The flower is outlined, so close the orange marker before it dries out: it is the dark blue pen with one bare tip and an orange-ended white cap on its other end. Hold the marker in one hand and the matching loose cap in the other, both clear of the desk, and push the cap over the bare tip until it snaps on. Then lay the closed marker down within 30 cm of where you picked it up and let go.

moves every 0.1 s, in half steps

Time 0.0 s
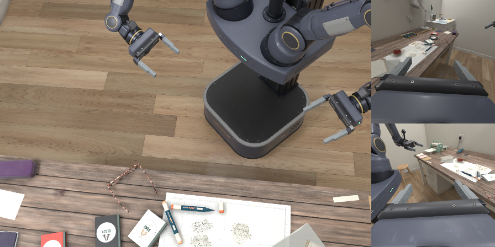C564 R459777434574526437435500424110e448707517 L575780372410523462462505593110e607693412

R501498503 L501498503
R504500497499500502500 L495500497
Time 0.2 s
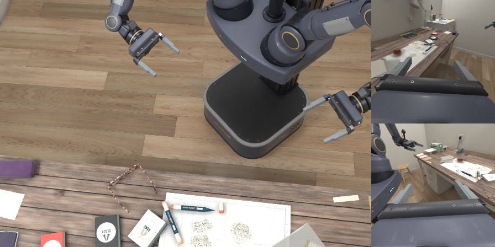C564 R459777434573526437435500424110e448707517 L575780372410523462462505593110e607693412

R507502490500500504492 L484504492499502497492
R513508478499502506500 L467510481501506494500
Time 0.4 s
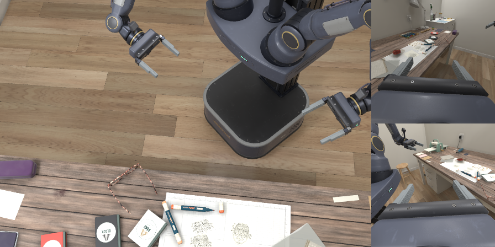C564 R460777432573528437435499424102e448707517 L573781371410524463463505593102e606693411

R521512461499502511492 L449516468504508488492
R528516447499502515500 L434520458503510486500
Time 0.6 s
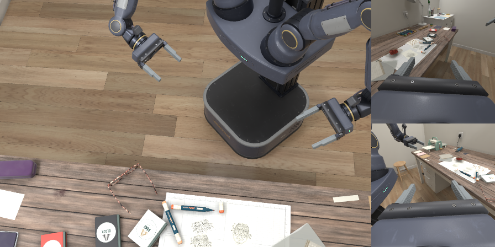C564 R463779427571531437435496424094e448707514 L566783366410529467467506594094e605693410

R532520435499502520491 L425524454503512486491
R536522431500504522500 L419526451503512484500
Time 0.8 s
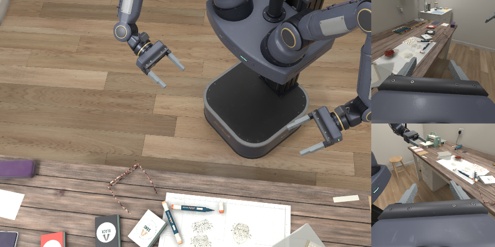C564 R466782420568536436435490425085e449707510 L557786361410534472472506596085e603694408

R537522429500504522492 L418526449503510484492
R536522431499504520500 L421524452502510483500
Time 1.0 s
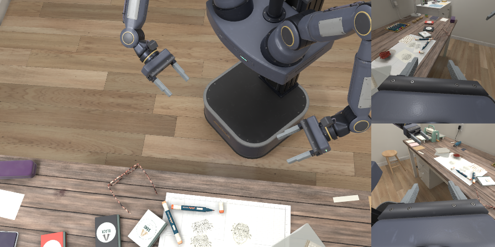C564 R471784412564541435435485426077e451707506 L549789355411540476476506597077e601695405

R535522428498504521492 L421524452502512483492
R534522430498504521500 L422524450503512484500
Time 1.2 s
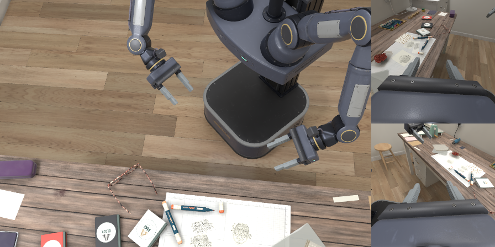C564 R473786406561544434435481427069e453707500 L542791351413544479480507598069e599697401

R537522429500502522492 L420524449503512484492
R535522428500502522500 L417524450503512481500
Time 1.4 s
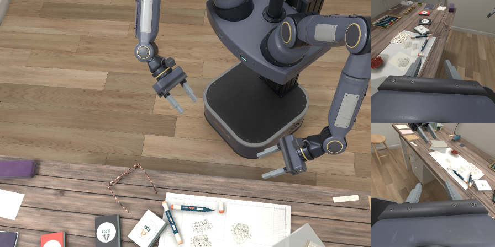C564 R478789396556551434437475427061e456708494 L531795344415551486487506599061e595700396

R534520430498504521491 L422524450502510483491
R534520432499504520500 L422524450503510484500
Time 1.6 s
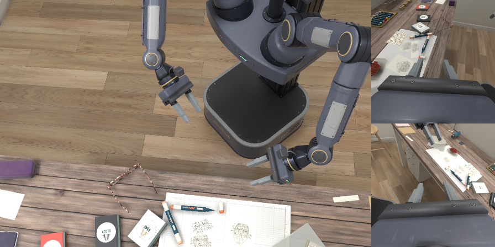C564 R482792388551554433438469428052e459709489 L523798338418556490491505599052e591703392

R534520430499504520492 L421524452503512484492
R534520430498504521500 L421526452502512483500
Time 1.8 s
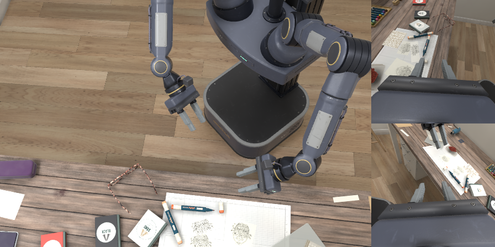C564 R486794380546558432439465429044e463711482 L514800332421562495497504600044e584707386

R534520430498504521492 L421528452502510483492
R534520430498504521500 L422532455503510484500
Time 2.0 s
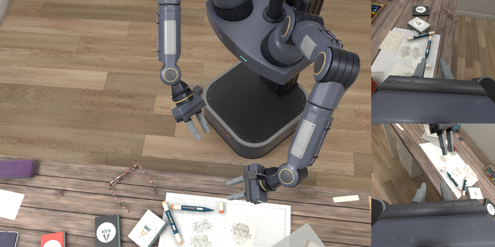C564 R490797372540561432442460430036e468712476 L505804327425567499501503600036e576712382

R534520432500504522500 L423536458503512484500
R533518438499504520500 L429544467503512486500
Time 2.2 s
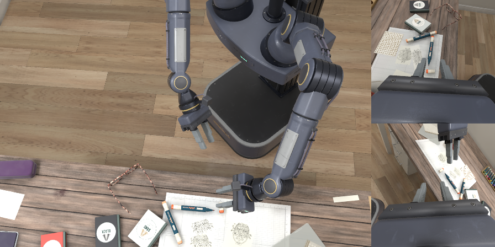C564 R493799364534564431444455430036e475714470 L497808322429571503506501600036e567718378

R530514443498502517500 L439552479502510487500
R520510459498502513500 L458548490500506491500
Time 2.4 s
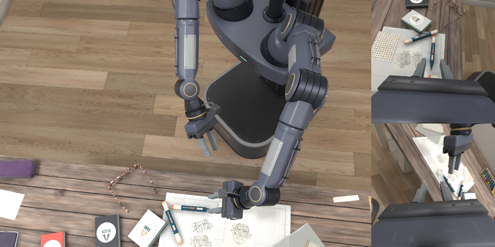C564 R496801360531565431446452431036e482717464 L492813320432573506509500600036e560725375

R514504476500502509500 L476534499
R507502490 L490518502
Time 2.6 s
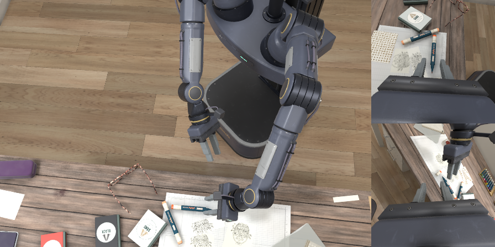C564 R498801356528567431447450431036e486718462 L489818320434574507510500599036e557729374

R504500497499500502500 L496504503
R499498502
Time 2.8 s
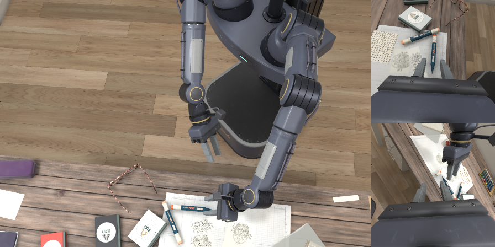C564 R498802356528566431448450431036e487718461 L488818320433574507510500600036e556730374

L501498503
hold
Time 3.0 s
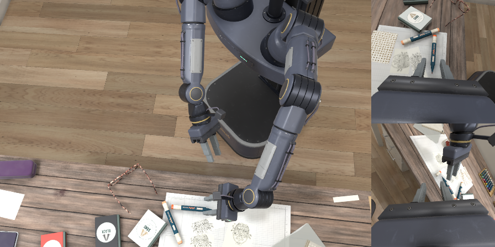C564 R498802356528566431448450431036e487718461 L489818320433574506510500600036e556730374

hold
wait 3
R500498504 L500496504
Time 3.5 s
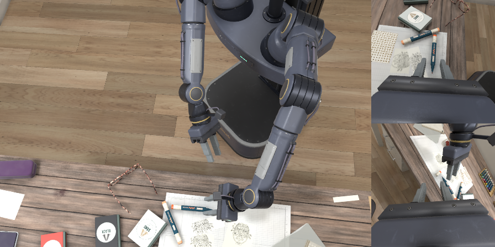C564 R498802356528566431448450431036e487718462 L489818320433574506510500600036e556730374

R499496506 L500494504
hold
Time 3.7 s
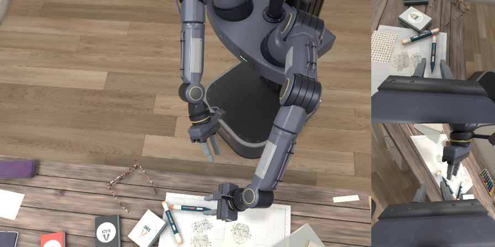C564 R497801356528566431448450431036e487718462 L489818320433574506510500600036e556729374

hold
hold
L496508503
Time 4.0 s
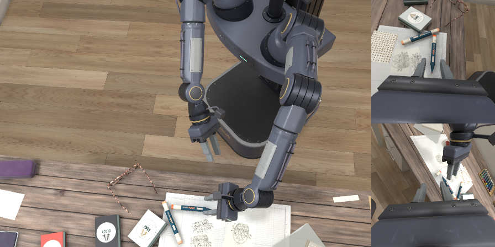C564 R497801356528566431448450431036e487718462 L489818320433574506510500600036e556729374

L491520505501500498500
L483536507
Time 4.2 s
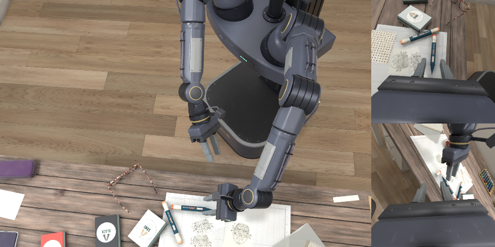C564 R497801356528566431448450431036e487718462 L488820320434575507510500600036e555731374

L477544506
L479542507
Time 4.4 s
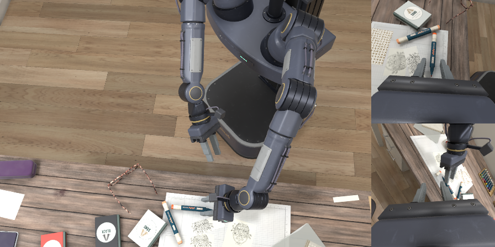C564 R497801356528566431448450431036e487718462 L485825320434575507510499600036e553735373

L484532505
R501498503 L489522504
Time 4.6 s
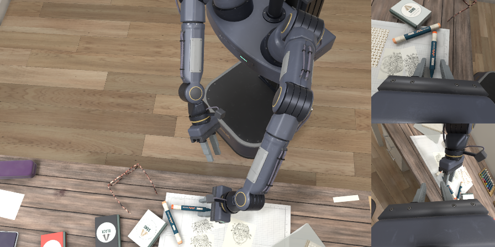C564 R497801356528566431448450431036e487718462 L483829321434575507510499599036e552738372

L492514503
L496506503
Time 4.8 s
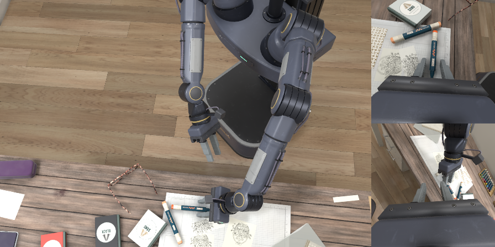C564 R497801356528566431448450431036e487718462 L482831321434575507510500600036e551740372

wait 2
L501498503500500500464
hold
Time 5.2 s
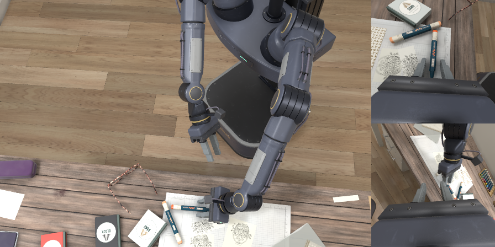C564 R497801356528566431448450431036e487718462 L482832321434575507510500600036e551740372

hold
hold
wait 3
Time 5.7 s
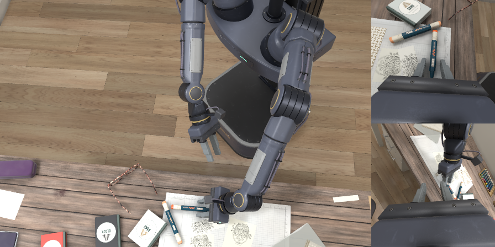C564 R497801356528566431448450431036e487718462 L482832321434575507510499600036e551740372

hold
hold
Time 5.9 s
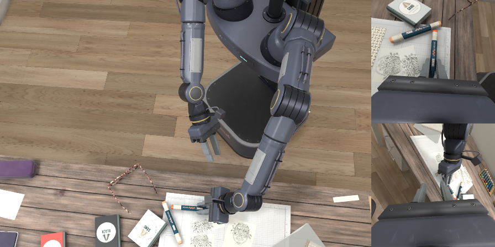C564 R497801356528566431448450431036e487718462 L482832321434575507510499600015e551740372

hold
hold
hold
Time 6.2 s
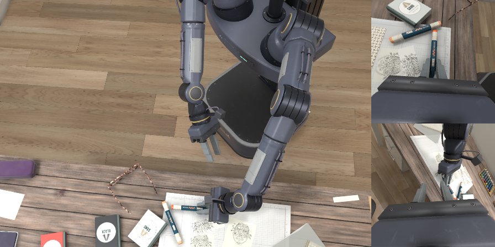C564 R497801356528566431448450431036e487718462 L482832321434575507510499600015e551740372

L499486502
L501472503497502501500
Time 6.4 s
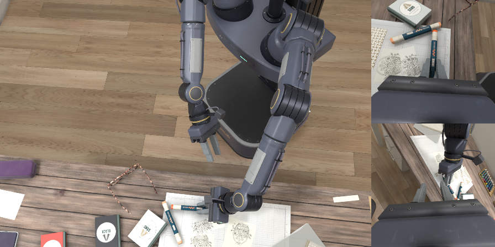C564 R497801356528566431448450431036e487718462 L482831321434575507510499600015e551740372

L502456505492508503500
L506444510488514505500
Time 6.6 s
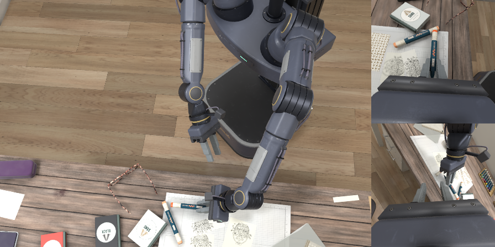C564 R497801356528566431448450431036e487718462 L482827321433574507512502599015e552736373

L517440515483520507500
L529446523479522507500
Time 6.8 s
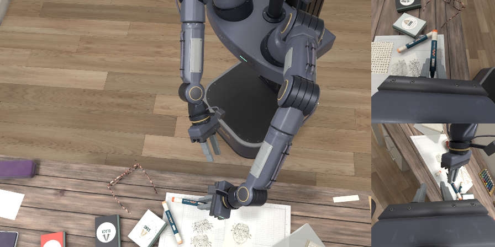C564 R497801356528566431448450431036e487718462 L485819323432573507521511597015e555731374

L540460531478524509500
L549468537478526509500
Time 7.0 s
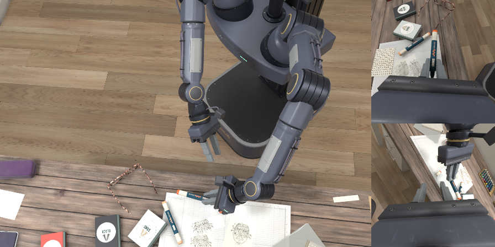C564 R497801356528566431448450431036e487718462 L489815326430571507529520594015e561726375

L552478539478526509500
L553482542478526509500
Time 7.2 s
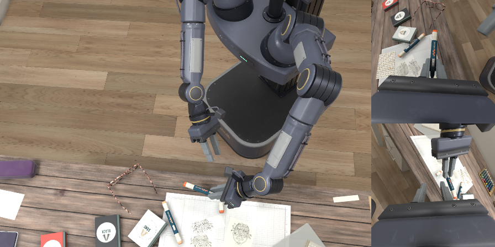C564 R497801356528566431448450431036e487718462 L495813330428569507537529588015e567722376

L553486542478526509500
L553486542478526509500
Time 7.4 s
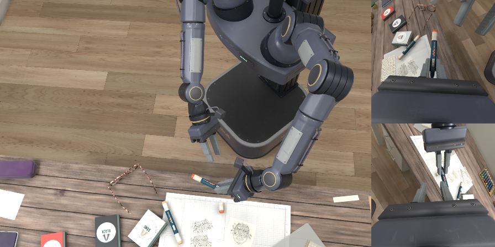C564 R497801356528566431448450431036e487718462 L501812334427568508544537582015e574719377

L548486539480524508500e556488510
L543488535483520507500e548490510
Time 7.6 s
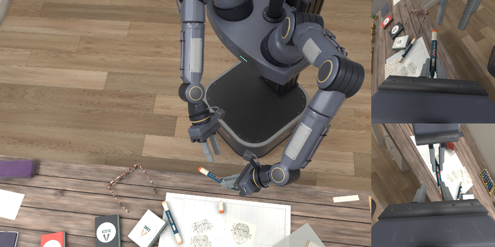C564 R497801356528566431448450431036e487718462 L504811338426566509548543576015e580717379

L532490525486516506500
L519494516491510505500
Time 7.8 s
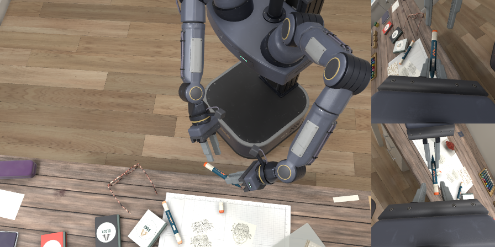C564 R498801356528566431448450431036e487718462 L509810341425565510552549570015e584716380

L509496509
hold
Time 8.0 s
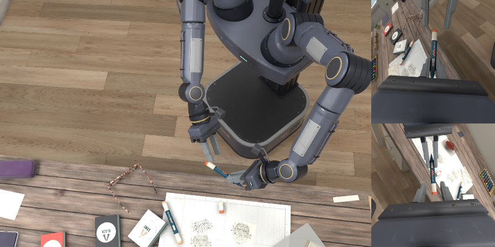C564 R497801356528566431448450431036e487718462 L509810341425565510553550569015e585716380

hold
hold
R504504497
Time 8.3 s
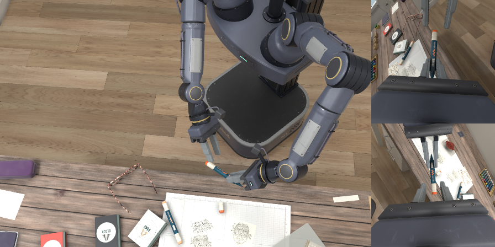C564 R497801356528566431448450431036e487718462 L509810341425565511553550569015e585715380

R508512488
R511524477
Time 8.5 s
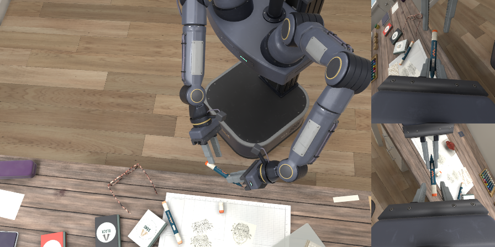C564 R498803354528566431448450431036e487720461 L509810341425565511553550569015e585715380

R515532470
R514528471
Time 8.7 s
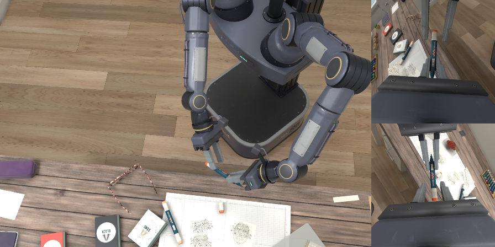C564 R500807350528567431448450431036e489724458 L509810341425565511553550569015e585716380

R511522478
R507514486
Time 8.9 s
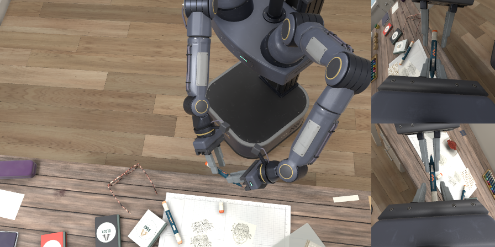C564 R501809348528567431448450431036e491728455 L509810341425565511553550569015e585715380

R506510492
R504504497
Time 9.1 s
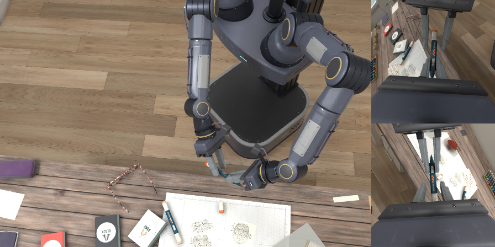C564 R502810347528567431448450431036e492730454 L509810341425565511553550569015e585715380

R500500500
hold
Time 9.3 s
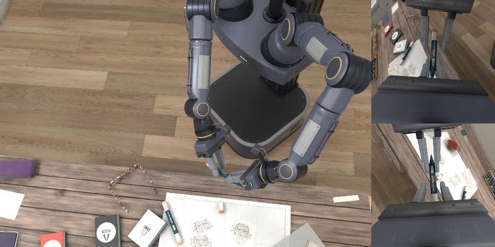C564 R501811347528566431448450431036e492730454 L509810341425565511553550569015e585715380

R501498503500500500464
hold
hold
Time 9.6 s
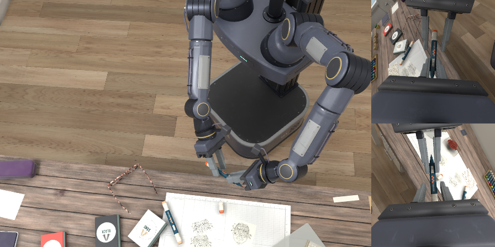C564 R502811347528567431448450431036e492730454 L509810341425565511553550569015e585715380

hold
hold
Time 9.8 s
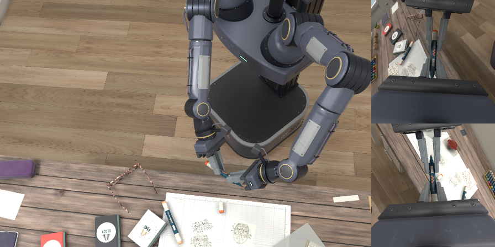C564 R502811346528567431448450431015e492730454 L509810341425565511553550569015e585715380

hold
R500498504
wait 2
L500498500500500500521
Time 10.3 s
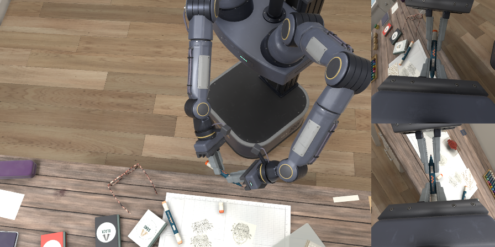C564 R501811347528566431447450431014e492730454 L509810341425565511553550569015e585715380

hold
hold
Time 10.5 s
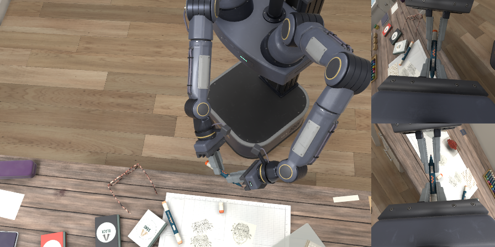C564 R501811346528567431447450431014e492730454 L509810341425565511553550569015e584716380

hold
hold
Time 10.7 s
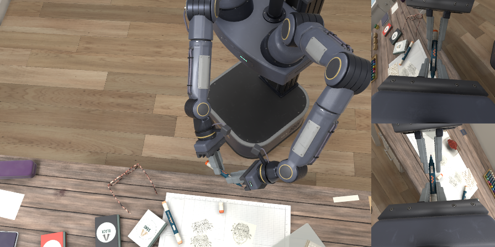C564 R502811347528567431447450431014e492730454 L509810341425565511553550569027e584716380

hold
hold
hold
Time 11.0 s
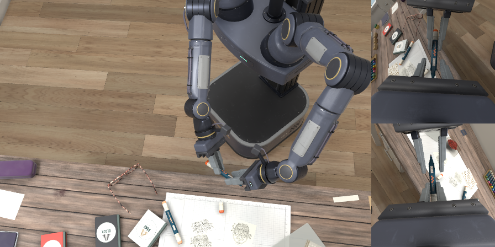C564 R502811347528567431448450431014e492730454 L509810341425565511553550569036e584716380

L505494503
L515486501
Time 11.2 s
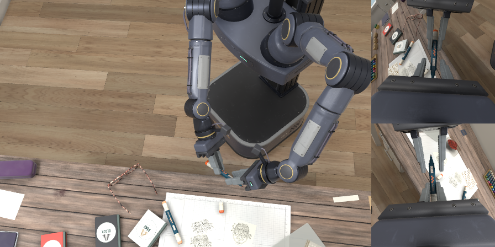C564 R501811347528567431448450431014e492730454 L510809341425565511553550569036e585715380

L521480499502494501500
L519480498504482502500
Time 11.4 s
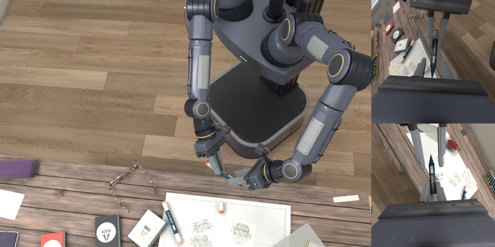C564 R502811347528567431448450431014e492730454 L512808340424565510551549570036e586714382

R496498503501502498500 L515482496506474501500
R491496505502504496500 L512484495510468503500
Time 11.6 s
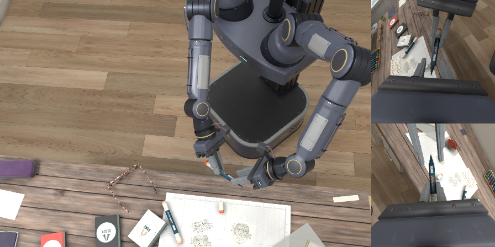C564 R501811347528567431446451431014e492730454 L514806340423564502542547578036e588712384

R480494508503508490500 L504488491510466503500
R468492511505514485500 L501492489510466503500
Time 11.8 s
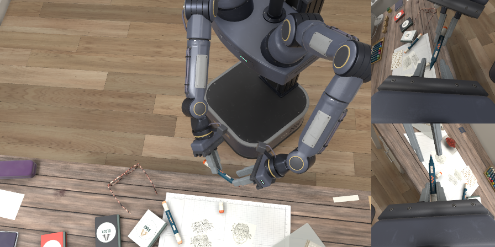C564 R498810347528566431442454433014e491730455 L514805338423563495531544584036e589710385

R456492512510520480500 L495494488510464503500
R449490513511522478500 L490498488510464503500
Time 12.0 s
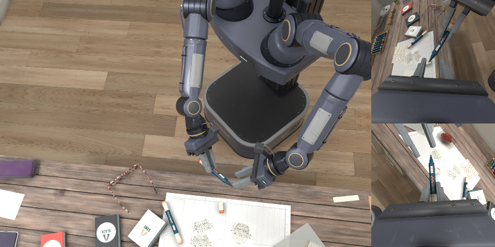C564 R493809348528567431433462436014e489730455 L513805337423563487518541589036e589709386

R448488515510524476500 L487500489510464503500
R448488515510524476500 L488502492510466503500
